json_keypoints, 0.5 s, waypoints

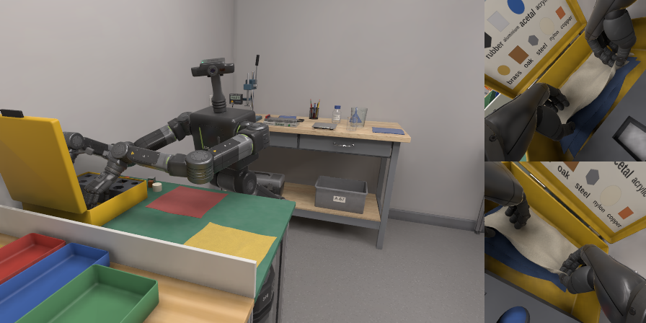R 667 -241 819, -19 -7 -98, 92 35 -20, 0, tips 16 45 122, 20 59 125, 4 58 125, -12 53 121, -28 55 109. L 627 -87 812, 4 -5 -100, -100 -2 -4, 34, tips 15 -23 124, 21 -71 125, 4 -71 125, -13 -72 122, -28 -74 109. Base. Camera 1084 974 1307, -74 -61 -29, -64 77 2
{"right": {"points": [689.2, -233.3, 936.8, 657.6, -244.8, 821.2, 675.9, -237.9, 817.3], "thumb": [15.9, 44.6, 121.9], "index": [20.3, 59.1, 125.1], "middle": [3.5, 57.6, 125.3], "ring": [-12.3, 52.7, 121.1], "little": [-28.0, 54.9, 109.0]}, "left": {"points": [622.7, -80.4, 931.4, 600.4, -87.3, 810.6, 653.9, -86.4, 812.6], "thumb": [14.7, -22.8, 124.3], "index": [21.3, -71.3, 125.2], "middle": [3.7, -71.4, 125.3], "ring": [-12.6, -71.8, 121.8], "little": [-27.8, -73.7, 109.0]}, "base": [0.0, 0.0, 0.000]}

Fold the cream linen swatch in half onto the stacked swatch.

{"right": {"points": [689.1, -233.2, 936.6, 657.5, -244.6, 821.0, 675.8, -237.6, 817.0], "thumb": [17.3, 56.7, 116.9], "index": [20.4, 49.1, 122.0], "middle": [4.4, 52.8, 122.9], "ring": [-12.3, 53.1, 121.6], "little": [-27.8, 56.3, 109.1]}, "left": {"points": [623.9, -80.0, 929.0, 604.7, -86.9, 808.4, 652.1, -86.1, 810.1], "thumb": [15.2, -26.8, 124.3], "index": [21.3, -68.4, 125.2], "middle": [3.7, -69.4, 125.3], "ring": [-12.6, -66.8, 121.8], "little": [-27.8, -68.7, 109.0]}, "base": [0.2, 0.1, 0.001]}
